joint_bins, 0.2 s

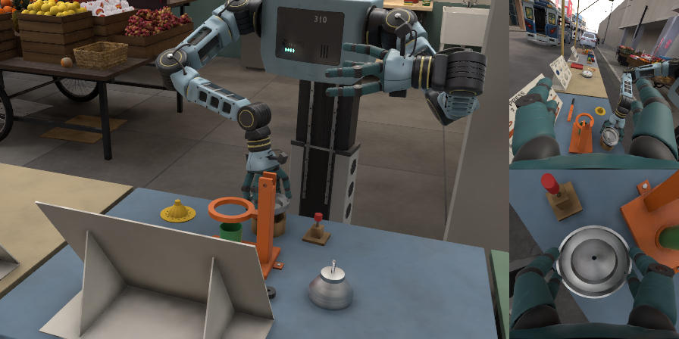R joints 59 24 -94 102 -125 64 -79, 385 30 89, 9 27 -96, 95 -32 0, 95, tips 19 -55 132, 19 56 132, -19 55 132, -19 -55 132. L joints 49 42 -10 71 -54 92 -141, 547 245 493, 10 -99 -7, -97 -12 19, 112, tips 19 66 131, 19 -66 131, -19 -66 131, -19 66 131. Torso joints 834. Base. Camera 1520 564 719, -82 -42 -40, -47 88 3

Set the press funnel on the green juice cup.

139 146 137 160 139 146 142 183 128 128 128 128 128 128 128 128 128 128 128 128 128 128 128 128 128 128 128 255 128 128 128 128 128 128 128 128 128 128 128 128 128 128 128 128
